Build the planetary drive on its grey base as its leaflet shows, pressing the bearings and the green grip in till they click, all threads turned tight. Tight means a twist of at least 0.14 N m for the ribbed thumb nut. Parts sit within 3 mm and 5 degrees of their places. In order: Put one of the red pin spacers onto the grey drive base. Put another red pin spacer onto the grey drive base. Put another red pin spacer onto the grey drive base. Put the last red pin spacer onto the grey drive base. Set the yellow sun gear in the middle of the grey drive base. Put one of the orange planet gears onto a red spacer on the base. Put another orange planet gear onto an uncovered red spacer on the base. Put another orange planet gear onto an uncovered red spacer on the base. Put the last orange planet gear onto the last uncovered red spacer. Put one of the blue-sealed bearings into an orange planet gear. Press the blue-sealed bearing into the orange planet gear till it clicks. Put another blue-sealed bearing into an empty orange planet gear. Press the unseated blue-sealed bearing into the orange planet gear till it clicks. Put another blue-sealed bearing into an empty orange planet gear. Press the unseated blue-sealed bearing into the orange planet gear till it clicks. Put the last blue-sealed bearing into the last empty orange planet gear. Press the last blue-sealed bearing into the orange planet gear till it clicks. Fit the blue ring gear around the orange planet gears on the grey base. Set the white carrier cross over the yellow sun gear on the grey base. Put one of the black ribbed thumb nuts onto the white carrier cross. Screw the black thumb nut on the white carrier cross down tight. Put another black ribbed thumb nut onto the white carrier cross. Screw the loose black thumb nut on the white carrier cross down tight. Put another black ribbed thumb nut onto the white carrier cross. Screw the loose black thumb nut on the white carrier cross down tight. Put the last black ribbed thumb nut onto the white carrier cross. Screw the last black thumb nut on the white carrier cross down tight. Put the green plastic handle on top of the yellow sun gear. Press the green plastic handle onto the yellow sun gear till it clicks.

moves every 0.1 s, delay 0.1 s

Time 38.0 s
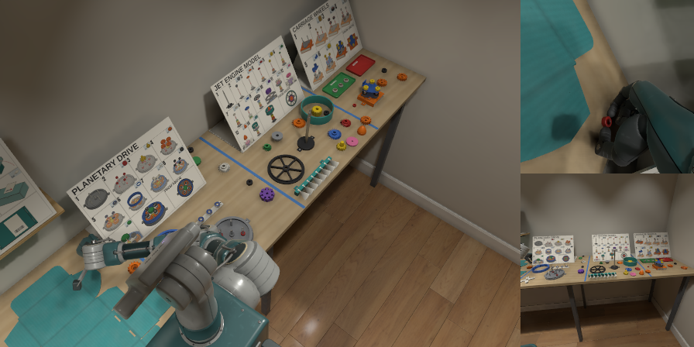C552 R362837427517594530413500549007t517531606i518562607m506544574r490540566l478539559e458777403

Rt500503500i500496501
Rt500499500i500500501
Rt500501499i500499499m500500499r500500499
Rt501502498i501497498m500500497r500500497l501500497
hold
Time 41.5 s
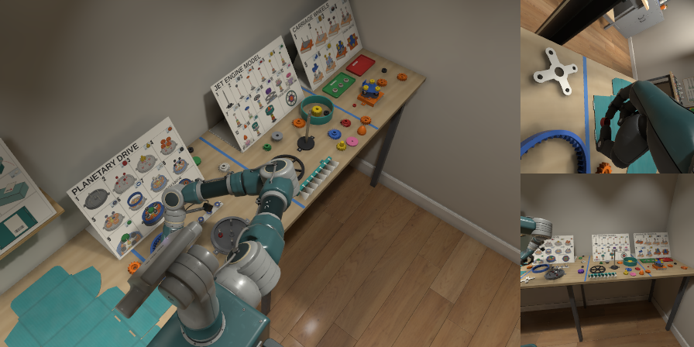C552 R432814412467594489532500405003t517533606i519558608m507544565r490542558l478541552e512742434

R542500524500453499500e493494503
R541500523500455499500e495493503
R531500518501466499500
R518500510501479499500e501503499
R510501505501488499500e506520493
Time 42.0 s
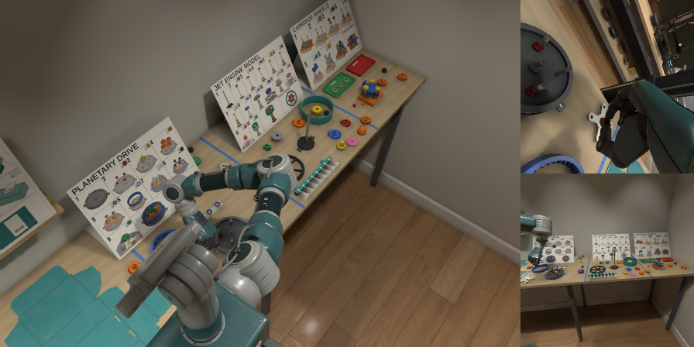C552 R454814423484594469590500456003t517533606i519558608m507544565r490542558l478541552e511738435

R506501503500494500500t501503499e507521492
R504501501500498500500t501502500e504512495
Ri500497498m500500501r500499501l500500501
R500499499501500499500m500500502r500499502
Rl501500502
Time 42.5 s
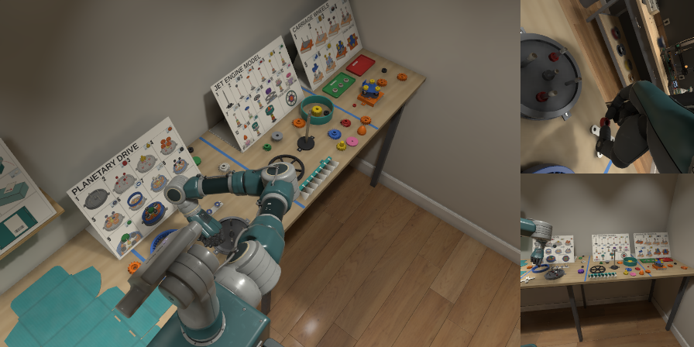C552 R457815424488594467594500466004t518533607i519558608m507544565r490542558l478541552e513745433

Rt500503498
R500500498
hold
hold
hold
